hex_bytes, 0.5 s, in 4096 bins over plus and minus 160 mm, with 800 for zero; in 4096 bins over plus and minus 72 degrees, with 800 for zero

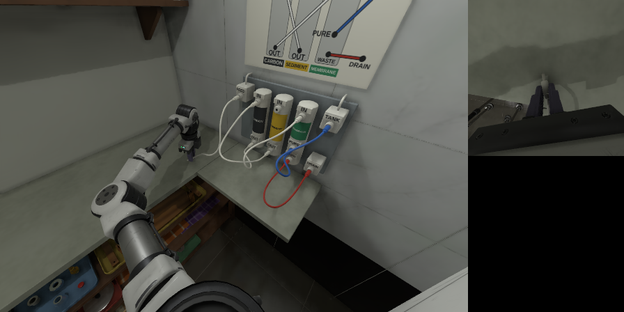R -196 520 586, -9 100 4, 28 -1 96, 12. Base. Head -19 41. Camera 555, 0 66 75, 100 0 0

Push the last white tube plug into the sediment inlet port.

74A7972757BD8959D0FF3800800800800800
